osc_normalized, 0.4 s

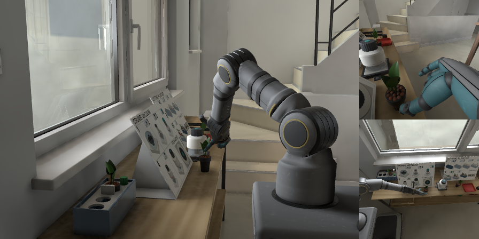R 307 -563 107, 49 -49 -72, -70 -71 0, 46, tips 13 -1 104, 13 79 106, 5 36 62. Base. Camera 216 908 487, 15 -97 -18, -99 -15 0

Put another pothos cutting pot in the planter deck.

[-0.005, -0.006, -0.013, 0.000, 0.000, 0.000, -0.14, 0.000, 0.000, 0.000, 0.000, 0.000, 0.000, 0.000, 0.000, 0.000, 0.000, 0.000, 0.000]
